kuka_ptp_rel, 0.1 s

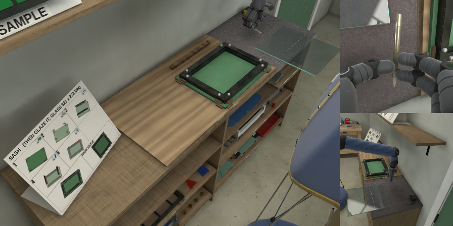R joints 88 77 -102 68 -74 24 12, 662 -802 98, 8 33 -94, 32 89 34, 2, tips 0 -14 158, 15 10 160, -15 10 160. Torso joints 805. Base. Camera 163 823 1124, 37 -58 -73, -84 -54 0

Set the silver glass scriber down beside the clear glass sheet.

PTP_REL {A1 0.36, A2 -0.42, A3 -1.01, A4 -0.66, A5 -0.71, A6 -1.13, A7 -9.61}
GRIP(0.0)
